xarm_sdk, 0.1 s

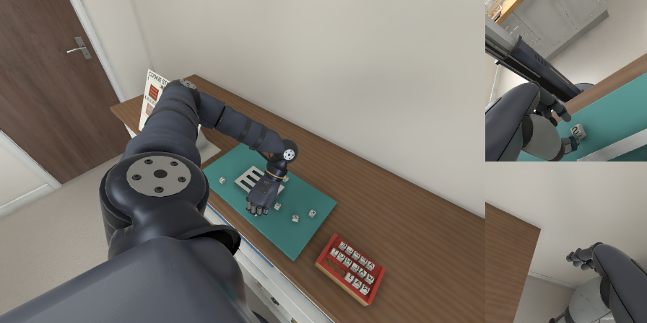R 486 -199 471, 0 0 -100, 100 0 0, 96, tips 15 -12 123, 21 106 124, 4 106 125, -13 107 122, -28 104 102. L 310 341 50, 0 0 -100, 95 32 0, 10, tips 15 -28 124, 15 -64 126, 6 -43 74, -10 -40 66, -22 -39 60. Base. Head 59 47. Camera 91 68 651, 35 58 -73, 85 -52 0
right.set_servo_cartesian([485.6, -198.8, 470.6, -180.0, 0.0, 89.9])
right.set_gripper_position(850)
right.move_thumb(14.9, -12.1, 123.1)
right.move_index(21.1, 105.7, 124.2)
right.move_middle(3.9, 106.3, 125.3)
right.move_ring(-12.5, 106.7, 121.6)
right.move_little(-28.1, 104.4, 102.2)
left.set_servo_cartesian([309.9, 341.5, 50.0, -179.9, 0.0, 108.7])
left.set_gripper_position(93)
left.move_thumb(14.9, -28.5, 124.4)
left.move_index(15.5, -64.4, 125.6)
left.move_middle(6.5, -43.4, 73.8)
left.move_ring(-10.0, -40.3, 65.9)
left.move_little(-21.5, -39.0, 59.6)
base.move(0.0, 0.0, 0.0)
head.move(58.7, 47.1)

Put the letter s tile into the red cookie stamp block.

right.set_servo_cartesian([485.8, -198.8, 470.8, -180.0, 0.0, 89.9])
left.set_servo_cartesian([310.0, 341.5, 37.9, -179.9, 0.0, 108.6])
left.set_gripper_position(94)
left.move_thumb(15.0, -29.0, 124.4)
left.move_index(15.4, -64.2, 125.6)
left.move_middle(6.4, -43.5, 73.7)
left.move_ring(-10.0, -40.4, 65.7)
left.move_little(-21.4, -39.3, 59.5)
